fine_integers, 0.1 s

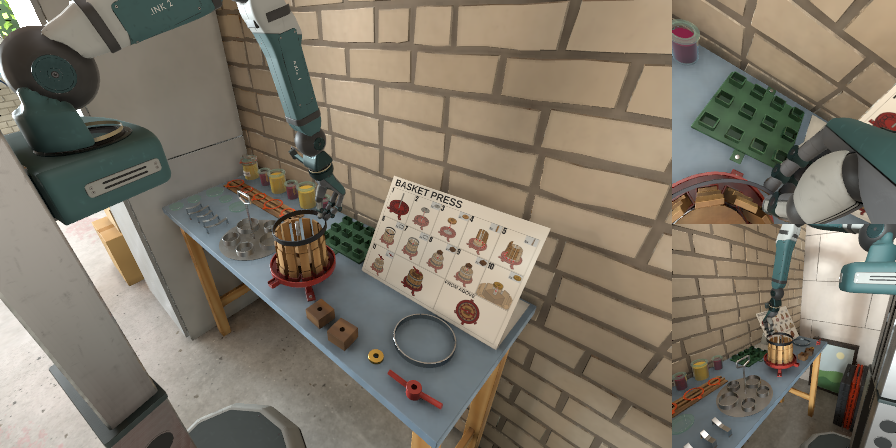R 512 -99 1010, -33 19 -92, 85 -36 -38, 0, tips 15 38 124, 23 53 125, 6 54 124. Base. Camera -130 -664 1535, 65 53 -55, 59 -80 -7
51169,-9901,101034,-23266,-15170,2512,0,1512,3845,12424,2342,5257,12528,649,5401,12431,0,0,0

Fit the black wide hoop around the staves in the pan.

51172,-9903,100025,-23210,-15273,2527,0,1652,5198,11930,2244,4846,12382,559,4920,12182,17,0,-4
